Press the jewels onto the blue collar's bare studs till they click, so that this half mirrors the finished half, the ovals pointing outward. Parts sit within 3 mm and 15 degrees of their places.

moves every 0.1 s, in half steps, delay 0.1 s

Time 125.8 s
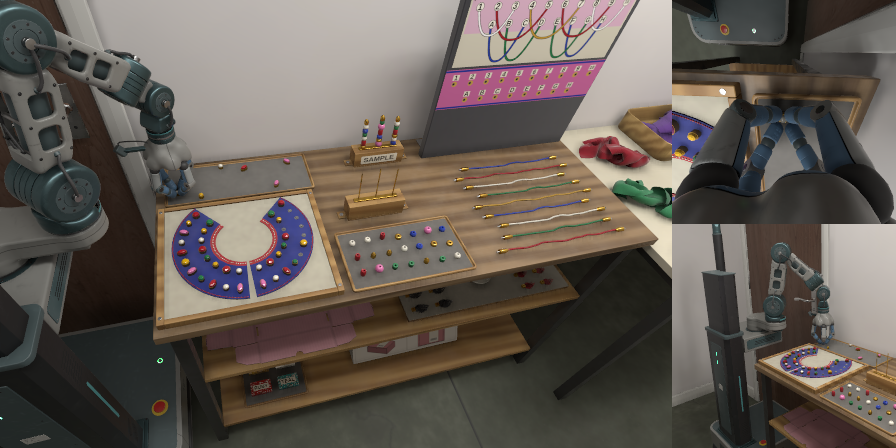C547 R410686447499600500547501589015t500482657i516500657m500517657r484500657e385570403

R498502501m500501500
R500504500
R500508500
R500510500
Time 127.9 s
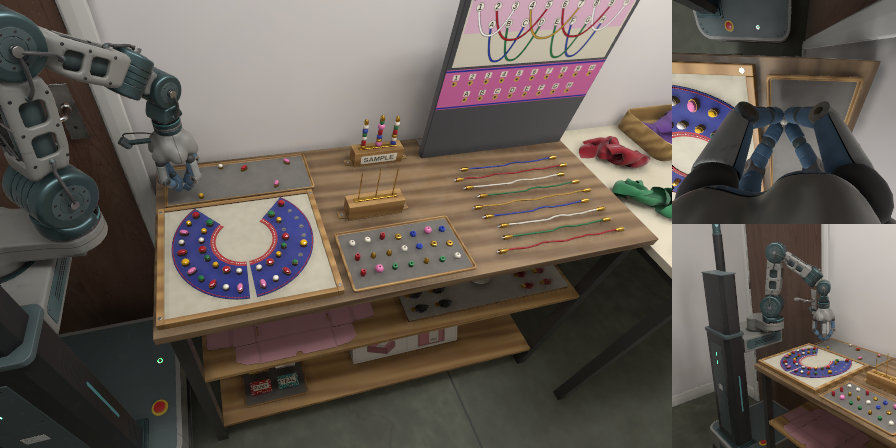C547 R418677444499600500546500589010t500486658i514500658m500515658r485500658e385569397

R600500459
R600502459
R600502459
R600500459
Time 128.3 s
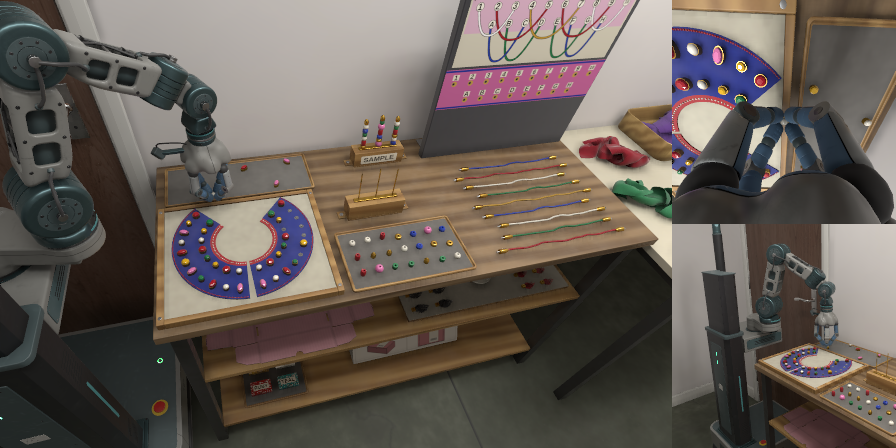C547 R439677436499600499546501589010t500486658i514500658m500515658r485500658e393571396

R601500461
R598500460
R600500459
R598500460
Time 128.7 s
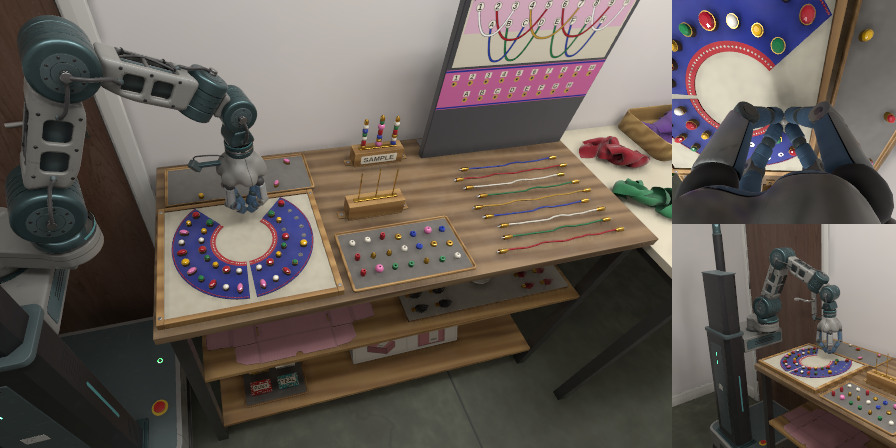C547 R461677427499600499546501589010t500486658i514500658m500515658r485500658e405575397

R587502465
R573506472
R552510479
R535512485
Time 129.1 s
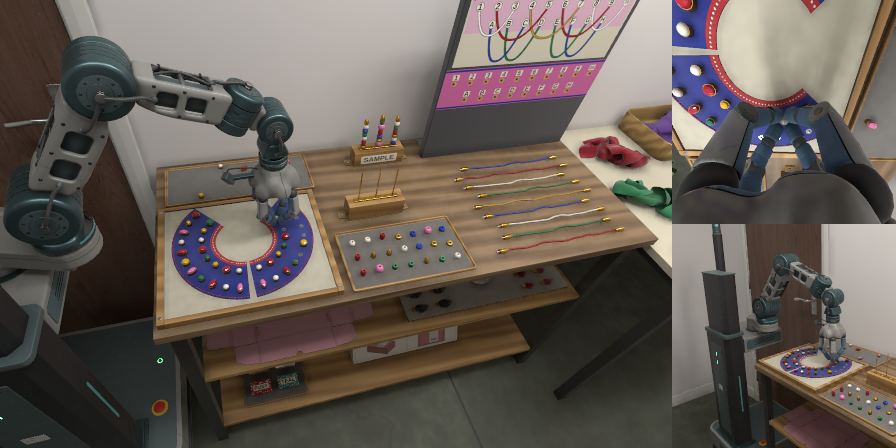C547 R478678420499600499546501589010t500486658i514500658m500515658r485500658e417581396

R517516494
R504520498
R498514501
hold
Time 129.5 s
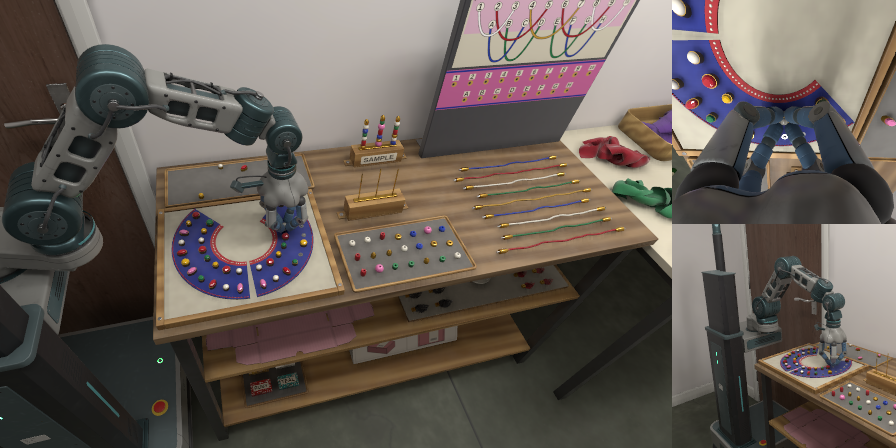C547 R481682419500600499546501589010t500486658i514500658m500515658r485500658e421584396

hold
R500506500t500503499i496500498m500496498r503500498e503504492
R500512500502500499500t500506497i492500496m501491495r508500496
R499514498t500509495i487500493m501485492r513500493
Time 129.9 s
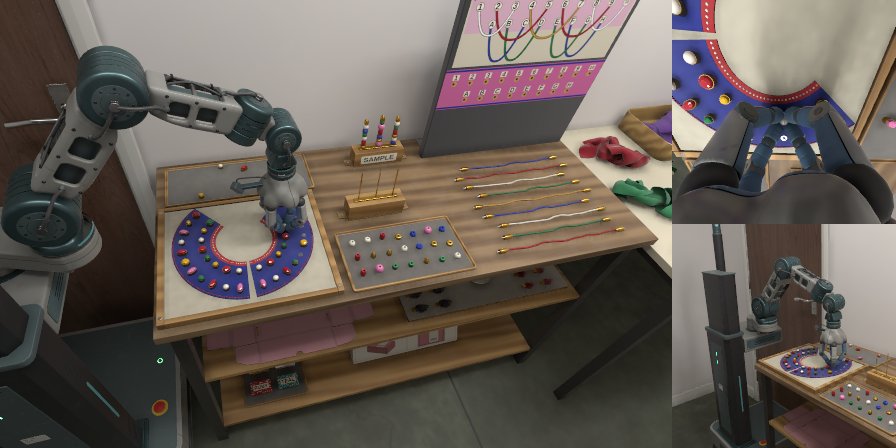C547 R481683419500600499547500589009t500486658i514500657m500515658r485500657e421585396

R498512501t500507496i489500494m501489494r510500495
R500518500t500504498i494500497m501494497r504500498
R500522500
Rm501495497
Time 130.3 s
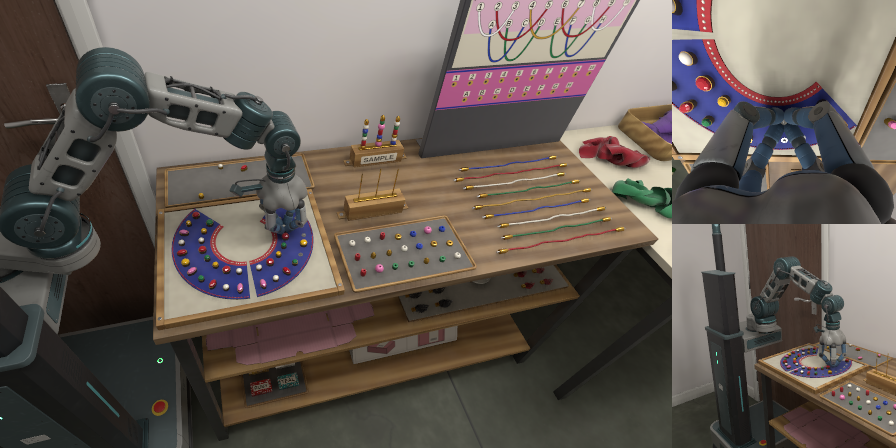C547 R481684419501600500546499589007t500487657i513500657m500513656r487500656e422585395

R500520500
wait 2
R500504500499500503500t500502499i497500499m500497499r503500499
R501488502t500499500i500500501m500500501r500500501
R500474504500506500500t500498500i502500500m500502500r498500500
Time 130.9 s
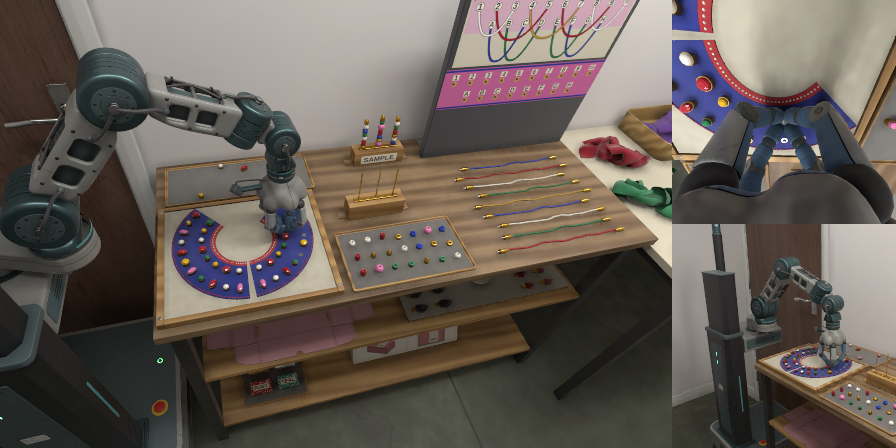C547 R481683419500600500547500589008t500487657i513500657m500513656r487500656e422585395

R496464511500512500500t500496500i504500500m500505500r496500500
R490472531500520500500t500494500i506500500r494500500
R486486558500524500500m500505501
R478496584500528500500t500496501i504500501m500504501r496500501
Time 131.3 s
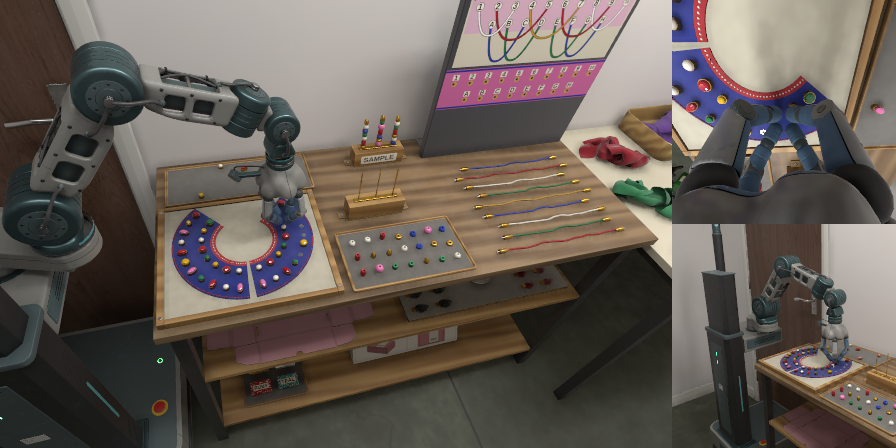C547 R480678423500600500556499583016t500482657i517500657m500517656r483500656e419583396

R473500601500528500500
R471504611500528500500
R471510611500528500500i501500500
R474514599500528500500r499500500
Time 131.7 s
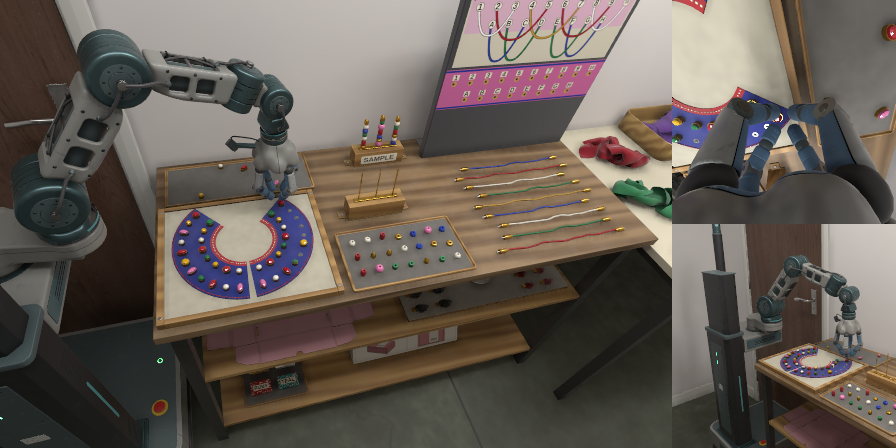C547 R474678445500600500572500570022t500479658i520500658m500520657r480500657e418584409

R478518584500528500500
R485520561502528499500e501518535
R489520538502526499500
R494512516501516502500
